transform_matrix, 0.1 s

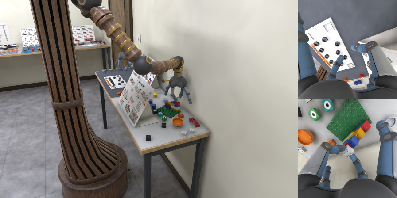R 656 -253 117, 2 -4 -100, 92 39 0, 24, tips 0 -21 177, 116 0 177, 0 23 178, -116 0 177. L 484 552 118, 0 0 -100, 92 38 0, 40, tips 0 30 179, 146 0 157, 0 -30 178, -146 0 157. Base. Camera -114 -1546 864, 34 82 -45, 92 -38 0
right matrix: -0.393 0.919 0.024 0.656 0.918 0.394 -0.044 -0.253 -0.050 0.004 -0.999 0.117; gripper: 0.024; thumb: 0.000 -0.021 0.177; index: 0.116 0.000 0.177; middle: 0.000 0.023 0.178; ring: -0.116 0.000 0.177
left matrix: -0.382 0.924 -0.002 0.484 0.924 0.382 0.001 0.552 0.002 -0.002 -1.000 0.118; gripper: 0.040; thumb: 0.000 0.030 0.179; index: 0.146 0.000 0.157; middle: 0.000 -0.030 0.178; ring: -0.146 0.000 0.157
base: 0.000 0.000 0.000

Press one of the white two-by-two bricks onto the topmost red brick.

right matrix: -0.399 0.917 0.026 0.656 0.916 0.400 -0.039 -0.253 -0.046 0.008 -0.999 0.113; gripper: 0.010; thumb: 0.000 0.009 0.158; index: 0.115 0.000 0.177; middle: 0.000 -0.020 0.147; ring: -0.116 0.000 0.176
left matrix: -0.382 0.924 -0.002 0.484 0.924 0.382 0.001 0.552 0.002 -0.002 -1.000 0.119; gripper: 0.041; thumb: 0.000 0.030 0.178; index: 0.145 0.000 0.158; ring: -0.146 0.000 0.158
